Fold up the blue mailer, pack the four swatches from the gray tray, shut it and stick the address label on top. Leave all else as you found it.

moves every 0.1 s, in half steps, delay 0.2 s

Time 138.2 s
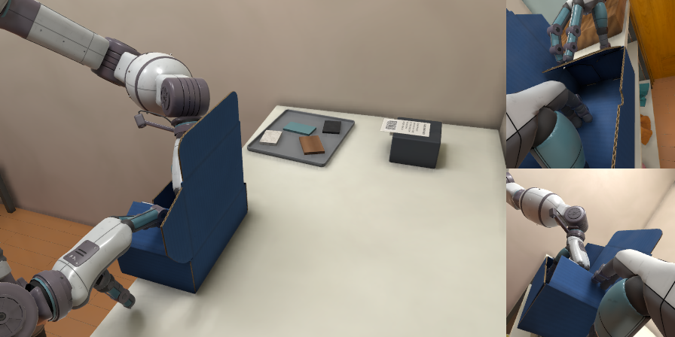C532 R450627374538577551545437563119t522488652i530630653m506630655e336537295 L462640418501600500480500598090t519498653i530389655m505387654e399593538

Rt502529502
Rt503529499
Rt503529497
Rt504528495
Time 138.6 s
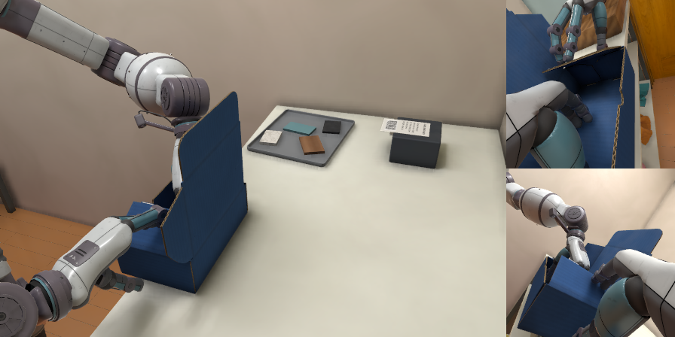C532 R450627374538577551545437563091t525519656i530630653m506630655e336537295 L462640418501600500480500598090t519498653i530389655m505387654e399593538

Rt504525494
Rt503519494
Rt502512496
hold
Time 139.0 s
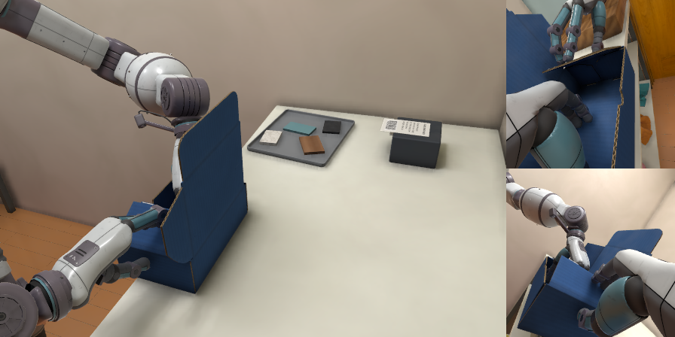C532 R450627374538577551545437563058t530553651i530630653m506630655e336537295 L462640418501600500480500598090t519498653i530389655m505387654e399593538

hold
R504504500499498503500
R509506500494494506500e515490510
R516510500490488508500i500499500e529484519
